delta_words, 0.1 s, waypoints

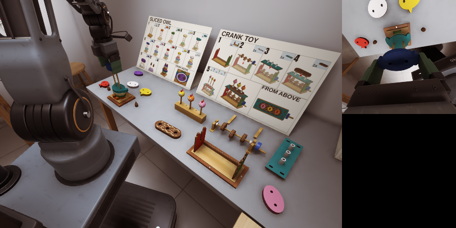R -258 306 648, 0 100 0, 73 0 -69, 85. Base. Camera 1227, -1 67 75, 100 2 0

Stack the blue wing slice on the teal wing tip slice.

R left 2 down 13 near 3 tipaway 0 close 2 B500500500
